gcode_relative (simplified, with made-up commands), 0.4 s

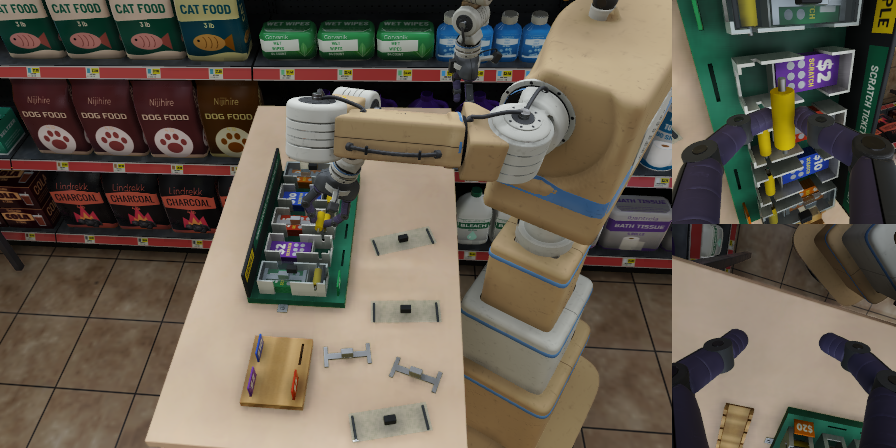R 325 -189 177, 0 0 -100, -70 71 0, 54, tips 0 -36 146, 0 35 146. L 402 302 144, 33 19 -93, 80 46 38, 11, tips 0 14 146, 0 -14 146. Base. Camera -189 956 1051, 44 -53 -72, -80 -59 -6

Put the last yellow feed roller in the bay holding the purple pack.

T1 G91 G1 X0.0 Y0.0 Z0.0 A0.0 B0.0 C0.0 S54.1
T2 G91 G1 X1.6 Y1.3 Z-47.1 A0.0 B0.1 C0.5 S0.0
